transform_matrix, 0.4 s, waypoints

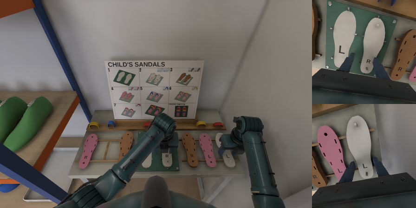R 439 -319 25, 7 0 -100, 0 -100 0, 53. L 440 -30 40, 11 0 -99, 1 -100 0, 55. Base. Head 0 43. Camera 112 0 625, 73 0 -68, 0 -100 0
right matrix: 0.998 0.004 0.066 0.439 0.005 -1.000 -0.004 -0.319 0.066 0.004 -0.998 0.025; gripper: 0.053
left matrix: 0.994 0.008 0.105 0.440 0.008 -1.000 -0.002 -0.030 0.105 0.003 -0.994 0.040; gripper: 0.055
base: 0.000 0.000 0.000
head: 0.001 0.751

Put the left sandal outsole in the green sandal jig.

right matrix: 0.998 0.004 0.065 0.439 0.005 -1.000 -0.004 -0.318 0.065 0.004 -0.998 0.021; gripper: 0.047
left matrix: 0.989 0.007 0.145 0.441 0.007 -1.000 0.003 0.080 0.145 -0.002 -0.989 0.048
head: 0.000 0.751
